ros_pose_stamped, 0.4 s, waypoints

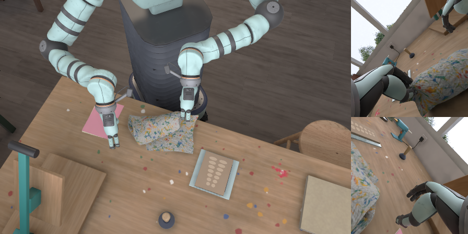R 450 -386 62, 0 0 -100, 94 -34 0, 48, tips 12 9 105, 18 70 105, 3 70 105. L 493 -147 99, 12 -6 -99, -89 44 -14, 1, tips 13 -33 103, 18 -46 105, 4 -46 105. Camera 888 -377 968, -41 20 -89, 42 91 1
right_pose: {position: {x: 0.4504, y: -0.3858, z: 0.0623}, orientation: {x: 0.820, y: 0.573, z: 0.000, w: 0.000}}
right_gripper: {position: 0.0482}
right_thumb: {thumb_x: 0.0123, thumb_y: 0.0090, thumb_z: 0.1046}
right_index: {index_x: 0.0181, index_y: 0.0698, index_z: 0.1055}
right_middle: {middle_x: 0.0033, middle_y: 0.0696, middle_z: 0.1053}
left_pose: {position: {x: 0.4932, y: -0.1472, z: 0.0990}, orientation: {x: -0.526, y: 0.848, z: -0.057, w: 0.037}}
left_gripper: {position: 0.0005}
left_thumb: {thumb_x: 0.0134, thumb_y: -0.0329, thumb_z: 0.1031}
left_index: {index_x: 0.0180, index_y: -0.0458, index_z: 0.1049}
left_middle: {middle_x: 0.0039, middle_y: -0.0462, middle_z: 0.1046}

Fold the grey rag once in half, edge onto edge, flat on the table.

right_pose: {position: {x: 0.4505, y: -0.3860, z: 0.0622}, orientation: {x: 0.820, y: 0.573, z: 0.000, w: 0.001}}
right_gripper: {position: 0.0481}
right_thumb: {thumb_x: 0.0123, thumb_y: 0.0089, thumb_z: 0.1046}
right_index: {index_x: 0.0180, index_y: 0.0700, index_z: 0.1055}
right_middle: {middle_x: 0.0033, middle_y: 0.0701, middle_z: 0.1053}
left_pose: {position: {x: 0.4777, y: -0.1344, z: 0.1146}, orientation: {x: -0.539, y: 0.834, z: -0.099, w: 0.068}}
left_gripper: {position: 0.0000}
left_thumb: {thumb_x: 0.0147, thumb_y: -0.0444, thumb_z: 0.0987}
left_index: {index_x: 0.0169, index_y: -0.0366, index_z: 0.1010}
left_middle: {middle_x: 0.0041, middle_y: -0.0424, middle_z: 0.1024}
